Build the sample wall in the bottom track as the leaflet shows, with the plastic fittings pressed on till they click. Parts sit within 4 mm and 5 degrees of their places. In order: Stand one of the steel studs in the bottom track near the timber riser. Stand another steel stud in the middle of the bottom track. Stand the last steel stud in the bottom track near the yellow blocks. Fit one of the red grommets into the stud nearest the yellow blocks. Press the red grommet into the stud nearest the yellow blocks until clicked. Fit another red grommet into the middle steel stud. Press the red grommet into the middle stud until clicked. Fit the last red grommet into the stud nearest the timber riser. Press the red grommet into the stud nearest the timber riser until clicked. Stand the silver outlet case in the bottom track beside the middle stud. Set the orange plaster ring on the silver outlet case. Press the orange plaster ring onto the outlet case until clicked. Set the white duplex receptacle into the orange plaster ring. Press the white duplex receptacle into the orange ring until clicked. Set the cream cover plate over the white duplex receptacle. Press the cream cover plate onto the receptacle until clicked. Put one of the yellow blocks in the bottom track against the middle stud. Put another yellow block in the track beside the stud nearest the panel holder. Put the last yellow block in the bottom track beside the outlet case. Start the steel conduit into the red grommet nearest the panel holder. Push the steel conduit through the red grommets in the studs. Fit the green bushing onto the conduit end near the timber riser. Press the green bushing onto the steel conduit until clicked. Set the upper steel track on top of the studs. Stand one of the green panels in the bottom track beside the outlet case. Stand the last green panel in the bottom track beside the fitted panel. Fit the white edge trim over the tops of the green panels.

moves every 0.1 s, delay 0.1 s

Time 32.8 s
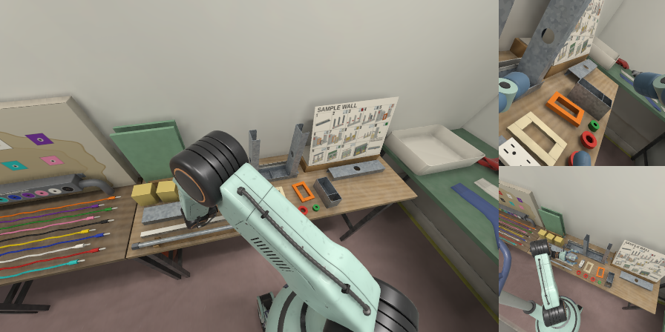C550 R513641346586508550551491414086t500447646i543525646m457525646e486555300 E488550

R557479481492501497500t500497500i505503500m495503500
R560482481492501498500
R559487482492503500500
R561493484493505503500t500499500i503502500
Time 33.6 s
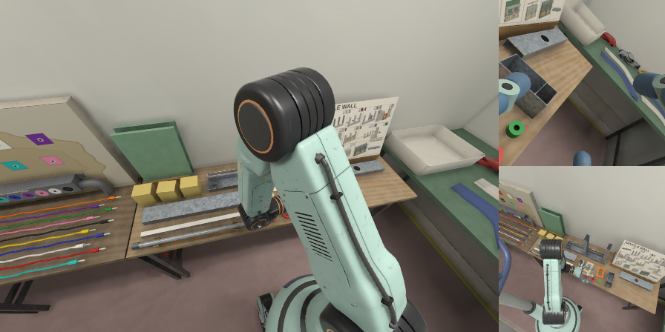C550 R561637335589526538543482411096t500444647i548528646m452528646e510535304 E488550

R561517508506517518500
R561513502507517517500
R561511498508517516500
R562510493509517517500
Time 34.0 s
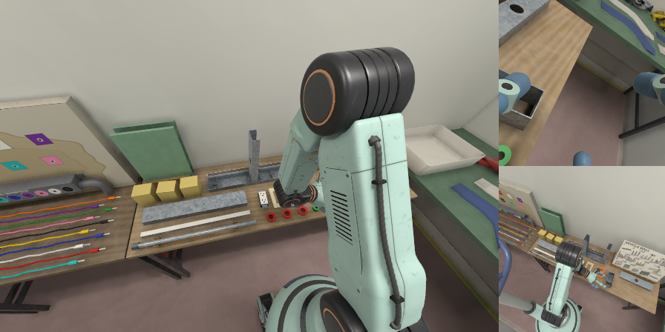C550 R591645336586548517518502402096t500444647i548528646m452528646e539529309 E488550

R561510490510516518500
R559513486511515521500
R553517486513513524500
R539519500514508527500
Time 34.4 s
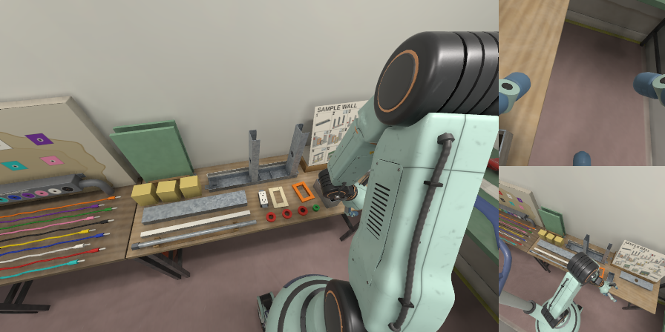C550 R613650331573568509495518402096t500444647i548528646m452528646e556525304 E488550

R524518518513502527500
R517515539512497523500
R515511554512494518500
R514509560510492517500
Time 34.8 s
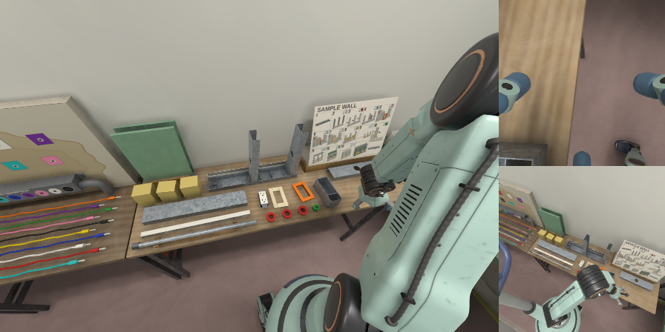C550 R624658346542587525485534407096t500444647i548528646m451528646e574525300 E488550

R513508563508489518500
R511508565505486518500
R510508565502483518500
R514510561496481517500
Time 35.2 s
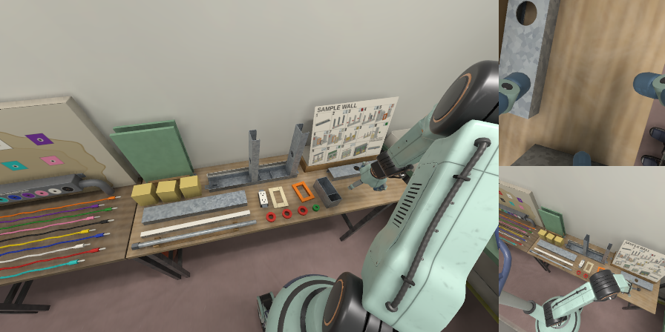C550 R629663372512593535493536407096t500444647i548528646m451528646e586537308 E488550

R519514557492480516500
R526517547490482511500
R532517537489486505500
R530513527491490500500
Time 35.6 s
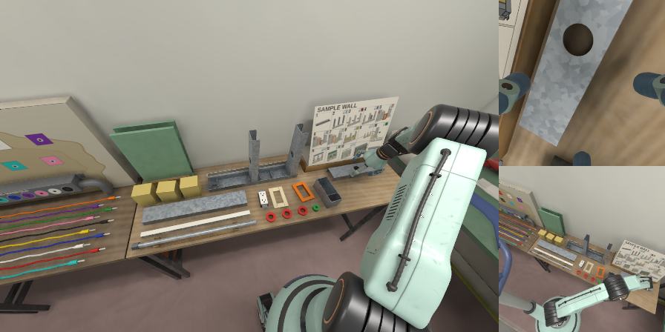C550 R637668389490597523510524403096t500444647i548528646m451528646e596556317 E488550

R523509519495494498500
R513503511499497498500
R505501504500499498500
hold
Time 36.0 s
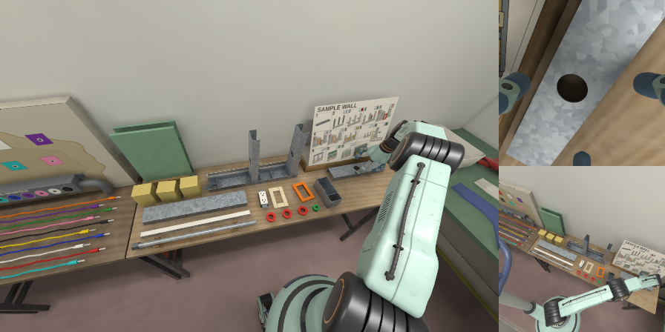C550 R646671395490598515518516403096t500444647i548528646m451528646e602577323 E488550

hold
R499508501
R499516501
R500519501
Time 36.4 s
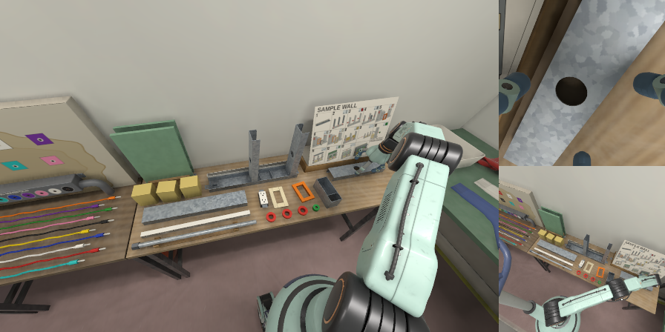C550 R646675396491598515518516403096t500444647i548528646m451528646e602579323 E488550

R500518500
R500516499
R500514497
R501510497
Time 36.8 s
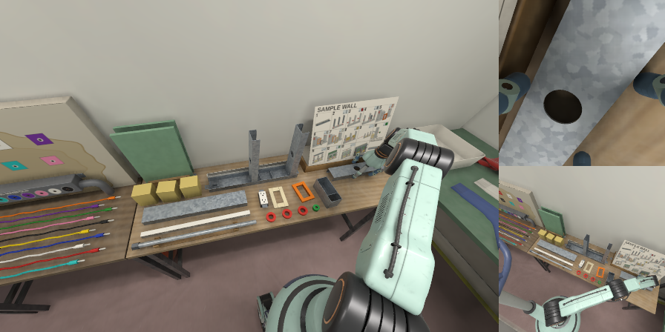C550 R646681395491598515518516403096t500444647i548528646m451528646e603583324 E488550

R501507496i495497500m505497500
R501504497500501500500i489494500m511494500
R501502499i489494500m511494500
Rt500502500i499500500m501500500
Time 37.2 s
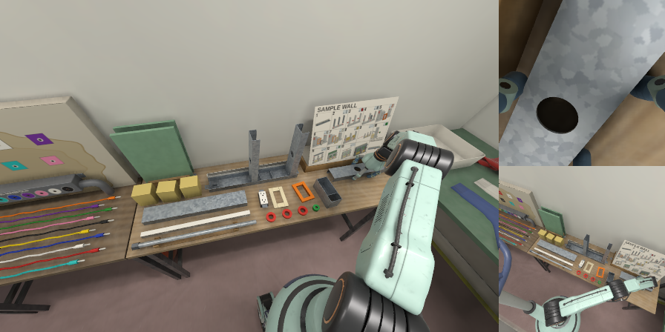C550 R646684394491598515518516403084t500443646i540523646m460524646e603584324 E488550

R500501500t500511500i493496499m507496499
Rt500524497i478487494m522487494
Rt500536493i464478485m537478485
Rt500535492i467478485m533479485
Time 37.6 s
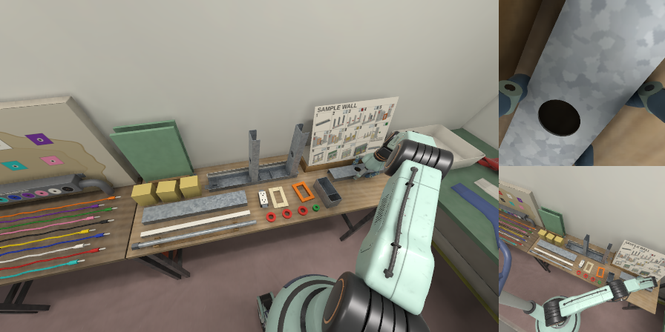C550 R646684394491598515518516403070t500447646i531522645m469522645e603584324 E488550

Rt500542488i471476483m529477483
Ri481478487m519478487
Rt500538491i489481492m510481493
Rt500532494i498484497m501484498
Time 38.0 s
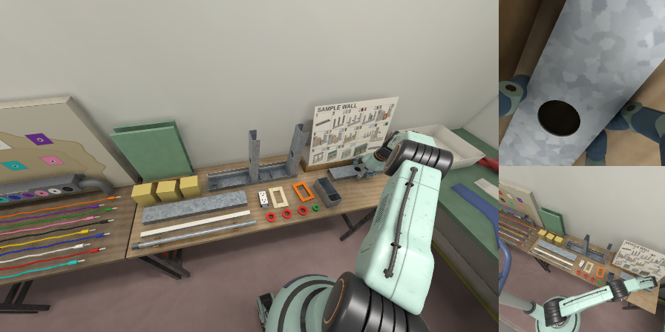C550 R646684394491599515518516403050t500448646i510521640m490521639e603584324 E488550

Ri499484498m500484498
Rt500540489i490479491m509479492
Rt500541489i489478490m511478490
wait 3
R500490499
R500477498
R501464498i489477489m511477489
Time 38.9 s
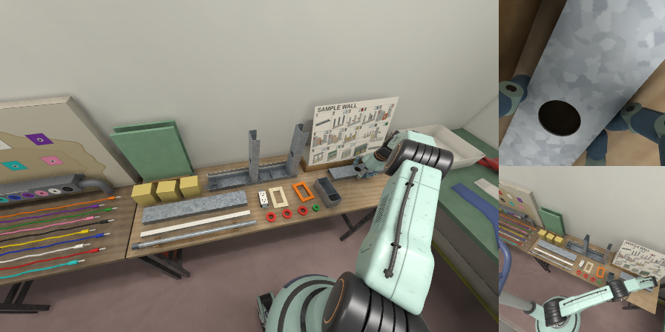C550 R646681394491599514518516403050t500448646i510522640m490521640e603580323 E488550

R500458496
R497457494
R493460490
R484466481
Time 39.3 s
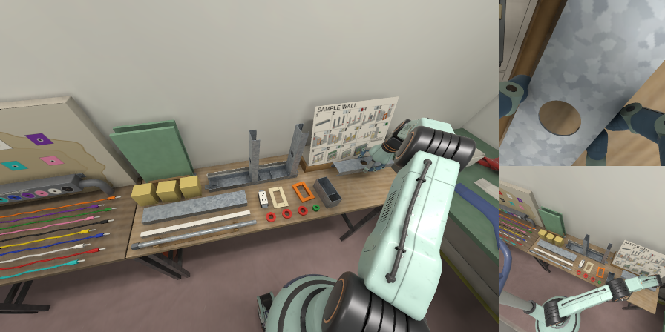C550 R646667392491598515518516403050t500448646i510522640m490521640e601570321 E488550

R475471473
R470475470
R471478471
R479483477
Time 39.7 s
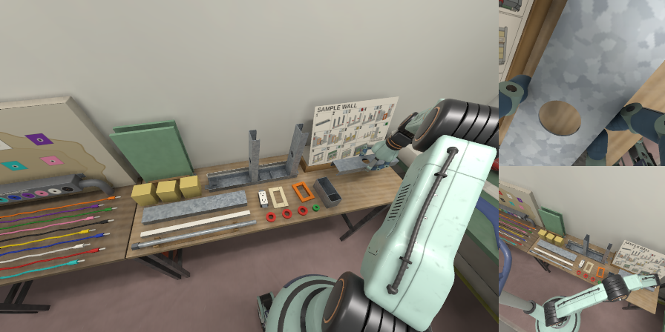C550 R635653381491598515518517403050t500448646i510522640m490521640e592545312 E488550

R487489485
R493494493
hold
hold
